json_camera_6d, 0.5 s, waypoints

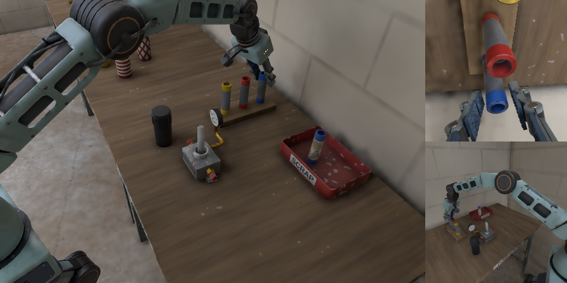R 157 -198 1015, 34 40 85, -70 -50 51, 41. Base. Camera 662, 2 -73 -68
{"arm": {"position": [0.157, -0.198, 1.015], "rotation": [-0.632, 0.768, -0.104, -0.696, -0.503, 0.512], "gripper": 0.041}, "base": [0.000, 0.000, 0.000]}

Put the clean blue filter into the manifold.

{"arm": {"position": [0.157, -0.198, 1.015], "rotation": [-0.631, 0.769, -0.105, -0.696, -0.501, 0.514], "gripper": 0.013}, "base": [0.000, 0.000, 0.000]}
